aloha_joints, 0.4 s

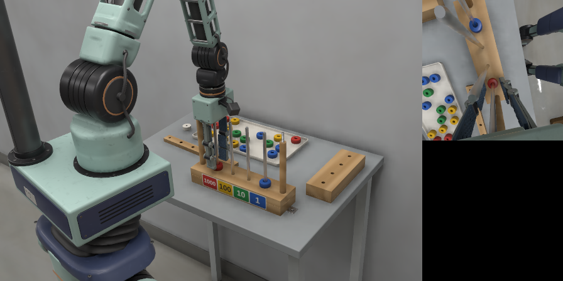R joints -11 33 3 133 -6 15 98, 366 76 82, 0 0 -100, -98 -18 0, 39. Torso joints 413. Base. Camera -379 -819 781, 55 68 -49, 75 -66 -7
[-0.184, 0.571, 0.044, 2.316, -0.105, 0.257, 1.715, 0.28, 0.413, 0.000, 0.000, 0.000]

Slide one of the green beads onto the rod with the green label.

[-0.177, 0.526, 0.052, 2.322, -0.099, 0.297, 1.709, 0.28, 0.413, 0.000, 0.000, 0.000]
